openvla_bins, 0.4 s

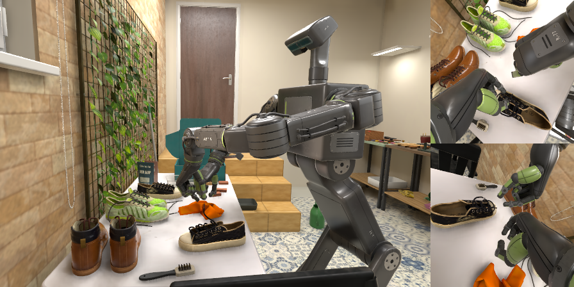R -31 214 1031, -2 99 12, -67 8 -74, 5, tips 18 33 106, 18 62 108, 7 43 74, -10 41 66, -22 39 59. L -55 187 929, 43 90 8, 79 -33 -51, 6, tips 13 -32 124, 17 -61 126, 6 -44 74, -10 -40 66, -22 -39 60. Base. Camera 467, 2 -99 -13

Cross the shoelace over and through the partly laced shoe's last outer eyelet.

128 128 128 128 128 128 13 128 128 128 128 128 128 128 128 128 128 128 128 128 128 128 135 143 134 127 129 128 14 130 127 129 127 128 128 128 128 128 128 128 128 128 128 128 128 128 128
